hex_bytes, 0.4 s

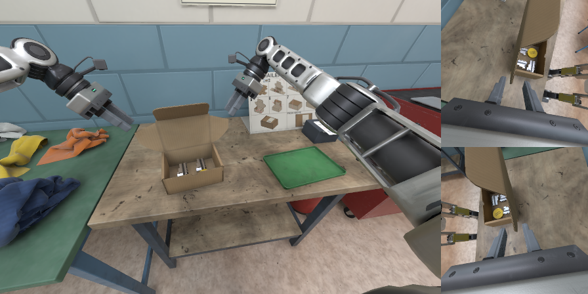R 35 231 490, -54 82 -20, -29 4 95, 34. L -282 227 388, 55 82 14, 29 -3 -96, 36. Base. Head -13 39. Camera 445, 0 64 77, 100 0 0

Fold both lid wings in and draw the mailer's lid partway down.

800800800800800800B207E17D081F7CA8297F4AB3800800800800800
